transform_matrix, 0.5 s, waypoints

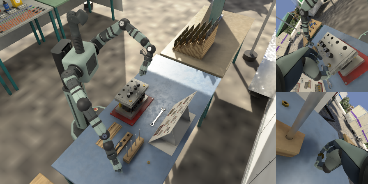R 560 -590 21, 0 0 -100, 73 -68 0, 6, tips 15 26 90, 16 51 91, 5 37 54, -8 34 48. L 523 68 281, 0 0 -100, 21 98 0, 15, tips 14 -20 91, 14 -58 91, 5 -37 63, -8 -34 55. Base. Camera 885 -1115 1428, -22 64 -74, 95 31 -1
right matrix: 0.684 0.730 -0.003 0.560 0.730 -0.684 0.001 -0.590 -0.001 -0.003 -1.000 0.021; gripper: 0.006; thumb: 0.015 0.026 0.090; index: 0.016 0.051 0.091; middle: 0.005 0.037 0.054; ring: -0.008 0.034 0.048
left matrix: -0.978 0.210 0.002 0.523 0.210 0.978 0.000 0.068 -0.002 0.001 -1.000 0.281; gripper: 0.015; thumb: 0.014 -0.020 0.091; index: 0.014 -0.058 0.091; middle: 0.005 -0.037 0.063; ring: -0.008 -0.034 0.055
base: 0.000 0.000 0.000

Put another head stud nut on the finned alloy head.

right matrix: 0.616 0.788 -0.001 0.538 0.788 -0.616 0.004 -0.520 0.002 -0.003 -1.000 0.080; gripper: 0.000; thumb: 0.015 0.034 0.087; index: 0.017 0.042 0.087; middle: 0.005 0.038 0.053; ring: -0.009 0.036 0.047
left matrix: -0.978 0.210 0.003 0.522 0.210 0.978 0.001 0.068 -0.003 0.001 -1.000 0.281; gripper: 0.014; thumb: 0.014 -0.020 0.090; index: 0.014 -0.058 0.092
